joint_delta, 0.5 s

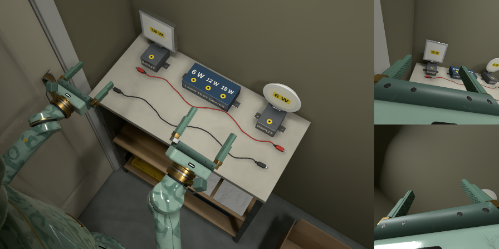R joints 11 20 -29 126 -41 -43 -74, 507 -164 1266, 95 5 31, 21 -83 -52, 110. L joints -9 6 -3 118 -7 -25 -155, 495 255 1093, 100 3 -7, 3 -100 1, 110. Torso joints 483. Base. Camera 138 -371 2166, 34 26 -91, 61 -79 0

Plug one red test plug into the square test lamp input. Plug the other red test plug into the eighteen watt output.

R377400542460777180224500 L500500500501500499500500
